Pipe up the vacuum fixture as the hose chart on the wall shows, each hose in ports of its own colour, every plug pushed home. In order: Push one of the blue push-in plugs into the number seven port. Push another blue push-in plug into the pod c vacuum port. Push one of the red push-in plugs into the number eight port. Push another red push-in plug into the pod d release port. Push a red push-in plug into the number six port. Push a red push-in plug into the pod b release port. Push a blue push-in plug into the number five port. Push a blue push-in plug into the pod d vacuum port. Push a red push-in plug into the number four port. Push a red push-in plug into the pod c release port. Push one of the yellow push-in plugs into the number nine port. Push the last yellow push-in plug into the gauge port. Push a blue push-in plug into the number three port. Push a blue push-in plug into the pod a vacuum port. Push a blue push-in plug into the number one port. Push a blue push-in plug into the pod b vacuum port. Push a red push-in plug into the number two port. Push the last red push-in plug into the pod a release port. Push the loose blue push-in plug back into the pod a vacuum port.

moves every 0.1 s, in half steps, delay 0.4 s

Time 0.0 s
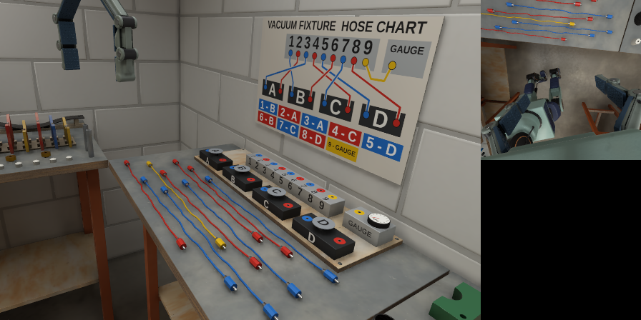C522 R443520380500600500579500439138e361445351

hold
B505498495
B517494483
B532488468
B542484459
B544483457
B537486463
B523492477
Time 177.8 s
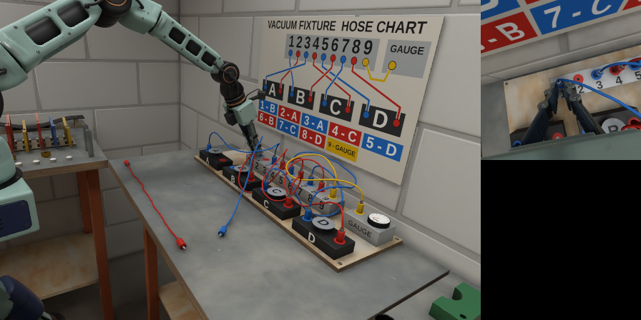C522 R517591510540589523552499415014e423489452

hold
R500500500
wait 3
R500500500500500500510
R500500500500500500509
hold
hold
R499498498
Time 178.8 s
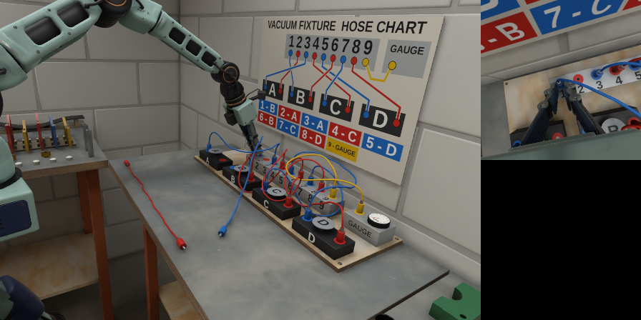C522 R517591510540589524552499415014e423489452

R496490498
R492480497
R485462492498498501500
R477446486495496504500
R469426482488494508500
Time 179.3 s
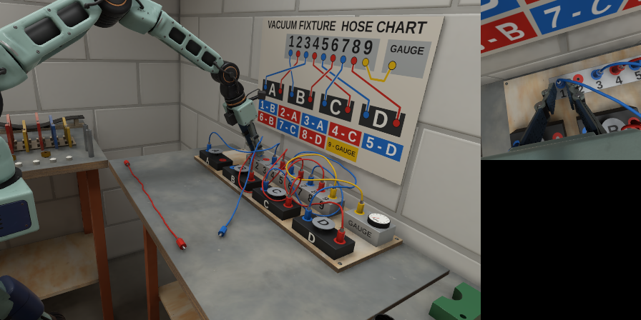C522 R517591510540589524552499415023e423489452

R463414476481490514500
R466418466475486519500
R471436451470484523500
R476460433467482526500
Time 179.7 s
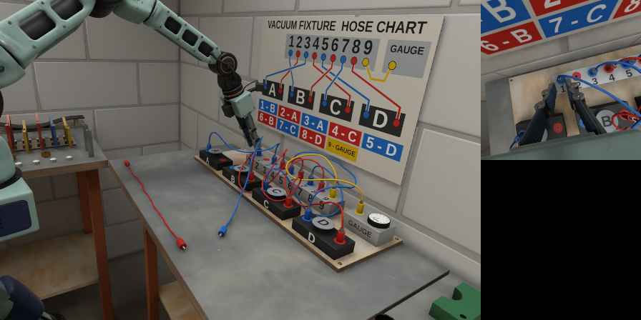C522 R514583508538589523554499416023e420483449

R482486415466482525500
R487506403466482525500
R490516397467484526500
R492524396468484525500
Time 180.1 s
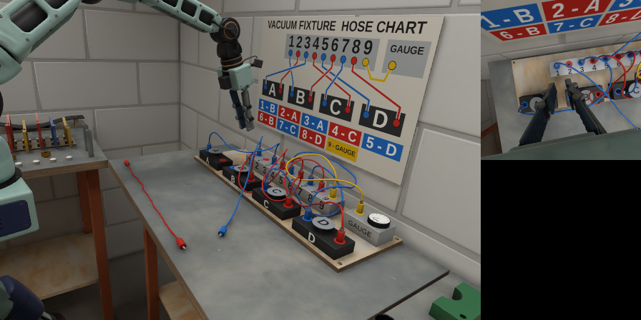C522 R506566501525596510562492422023e419477446

R492528396468482525500
R490534394466482525500e528532508
R490538394466482525500e526536512
R489542396466482525500
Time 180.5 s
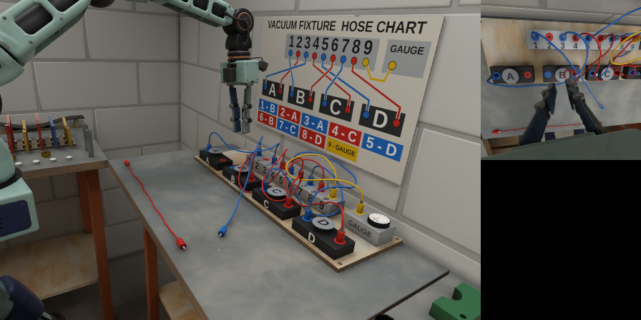C522 R503565481507599488574487434023e425479443

R490542397466482525500
R489542401467482526500
R488542407470484523500
R489550411470484521500
